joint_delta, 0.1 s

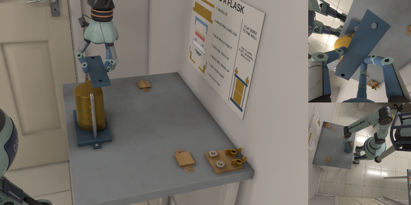R joints -12 7 125 -1 44 11, 334 78 189, -7 1 -100, 100 2 -7, 37, tips 0 -43 146, 7 17 140, -7 17 140. Torso joints 280. Base. Camera 245 -788 605, 24 82 -53, 96 -27 3

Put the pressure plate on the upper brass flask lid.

R514483524498498493485t500534488i489481489m511481489
